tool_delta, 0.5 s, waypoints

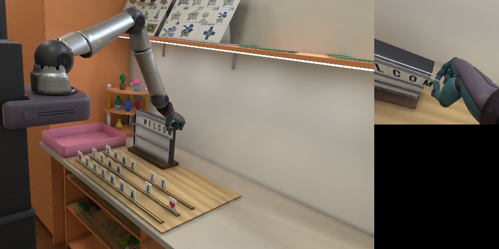R -30 483 1512, -8 96 26, 81 -9 59, 0, tips 17 38 106, 19 52 108, 7 45 63, -10 43 56, -22 41 51. Base. Camera 696, 2 28 96, 100 -8 0

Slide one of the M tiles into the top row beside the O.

R514499504t502515490i503486490m500500500r500500500l501499501 B500500500
